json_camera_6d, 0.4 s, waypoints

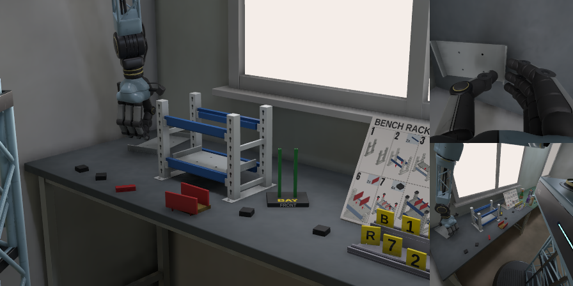R -229 -40 2101, 9 92 39, -49 38 -79, 14, tips 0 -20 176, 30 18 178, 0 18 178, -30 18 178. Camera 604, -1 -96 -27
{"arm": {"position": [-0.229, -0.040, 2.101], "rotation": [0.869, 0.119, -0.480, -0.487, 0.377, -0.788], "gripper": 0.014, "thumb": [0.000, -0.020, 0.176], "index": [0.030, 0.018, 0.178], "middle": [0.000, 0.018, 0.178], "ring": [-0.030, 0.018, 0.178]}}

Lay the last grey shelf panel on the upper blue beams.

{"arm": {"position": [-0.230, -0.002, 2.109], "rotation": [0.869, 0.130, -0.477, -0.489, 0.372, -0.789], "gripper": 0.015, "thumb": [0.000, -0.019, 0.176], "index": [0.030, 0.016, 0.178], "middle": [0.000, 0.017, 0.178], "ring": [-0.030, 0.016, 0.178]}}
